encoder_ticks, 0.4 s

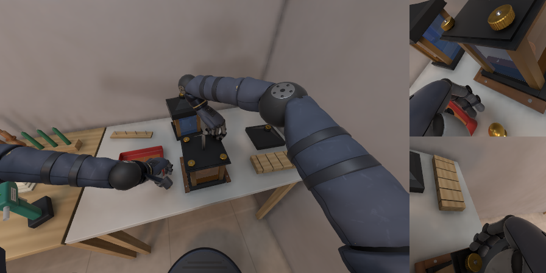R joints 100 -7 -114 48 109 -115 170, 561 -40 179, 0 0 -100, -51 -86 0, 31, tips 15 23 125, 24 70 125, 6 70 125, -10 42 62, -21 38 58. L joints 96 55 -123 138 31 -62 87, 411 161 77, 0 0 -100, -97 26 0, 40, tips 15 -19 124, 24 -74 125, 6 -74 125, -10 -40 66, -21 -39 60. Torso joints 696. Base. Head 0 45. Camera 132 0 590, 71 0 -70, 0 -100 0
3191,1968,747,2593,3293,738,3986,31,15,23,125,24,70,125,6,70,125,-10,42,62,-21,38,58,3144,2678,652,3623,2400,1340,3043,40,15,-19,124,24,-74,125,6,-74,125,-10,-40,66,-21,-39,60,696,0,0,2048,2049,2558

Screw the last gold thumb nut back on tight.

3236,2079,792,2931,3030,866,3666,31,15,23,125,24,70,125,6,70,125,-10,41,65,-21,39,59,3145,2678,652,3623,2402,1340,3042,39,15,-20,124,24,-74,125,6,-74,125,-10,-41,66,-21,-39,60,695,0,0,2048,2049,2558
